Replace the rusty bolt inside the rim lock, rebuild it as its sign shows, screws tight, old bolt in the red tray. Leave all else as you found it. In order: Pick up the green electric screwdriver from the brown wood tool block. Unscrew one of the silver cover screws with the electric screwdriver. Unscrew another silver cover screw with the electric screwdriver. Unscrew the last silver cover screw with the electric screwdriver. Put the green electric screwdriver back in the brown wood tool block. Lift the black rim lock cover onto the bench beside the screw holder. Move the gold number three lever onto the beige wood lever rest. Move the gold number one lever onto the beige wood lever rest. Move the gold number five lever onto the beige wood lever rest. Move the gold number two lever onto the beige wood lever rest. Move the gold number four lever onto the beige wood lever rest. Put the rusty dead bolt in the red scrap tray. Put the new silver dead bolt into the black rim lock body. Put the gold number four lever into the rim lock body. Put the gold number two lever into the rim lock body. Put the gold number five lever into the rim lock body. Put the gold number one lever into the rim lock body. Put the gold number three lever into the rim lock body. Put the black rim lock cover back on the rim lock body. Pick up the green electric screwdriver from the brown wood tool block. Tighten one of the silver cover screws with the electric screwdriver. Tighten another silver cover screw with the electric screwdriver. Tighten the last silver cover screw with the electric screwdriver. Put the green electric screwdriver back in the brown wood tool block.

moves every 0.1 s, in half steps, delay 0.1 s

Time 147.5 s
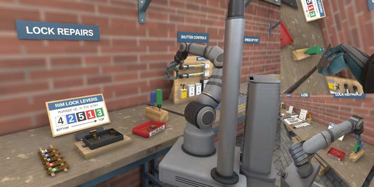C512 R552539559518594530415500552035t512512605i521559606m506560605e597514466

R410500384497458501500
R410500384499458502500
R410500384499456502500
R410498384499458502500
R410498384499458502500
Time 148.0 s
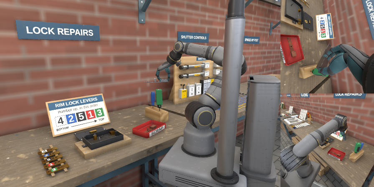C512 R534539535509594533403500524035t512512605i521559606m506560605e602516458

R410498384499458502500
R410500384499458502500
R409498385499456502500e500504516
R409498385499458502500e492498519
R409498385499458502500e485492524
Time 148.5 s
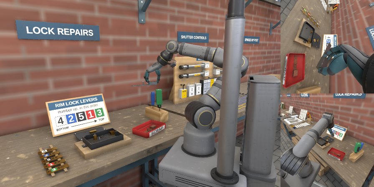C512 R516539511498594534400500495035t512512605i521559606m506560605e605518458

R409500385499458502500e479490527
R410500384499458502500e470486531
R411500386499458502500e461482531
R410502388499458502500e453478532
R409520399497458501500e443476531
